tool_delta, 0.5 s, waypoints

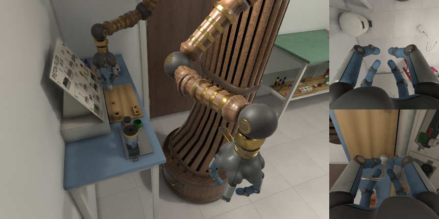R -326 635 1052, 0 100 0, -90 0 44, 32, tips 0 -25 179, 25 0 179, 0 26 179, -26 0 179. L 215 589 344, 1 100 2, 49 -2 87, 40, tips 0 30 179, 30 0 179, 0 -30 179, -30 0 179. Base. Camera 1514, 1 63 77, 100 -2 0

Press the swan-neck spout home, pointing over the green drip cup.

R500500500500500500482t500510500i490500500m500490500r509500500 L500500500500500500501t500500500i500500500m500500500r500500500 B500500500
